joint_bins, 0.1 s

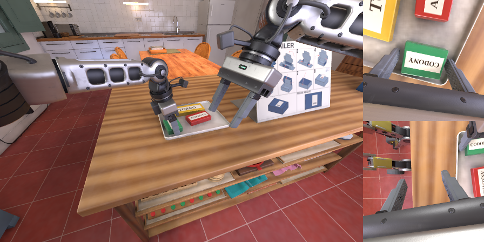R joints 121 63 -99 114 -50 86 -50, 350 -184 151, -9 40 -91, 97 23 0, 65. L joints 103 1 -105 66 -68 71 -21, 499 -81 21, 3 -21 -98, -99 -14 0, 85. Torso joints 266. Base. Head -14 38. Camera 124 -21 332, 76 -19 -61, -24 -97 0

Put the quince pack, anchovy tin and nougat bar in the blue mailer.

128 128 128 128 128 128 128 150 128 128 128 128 128 128 128 188 128 128 128 128 128 128
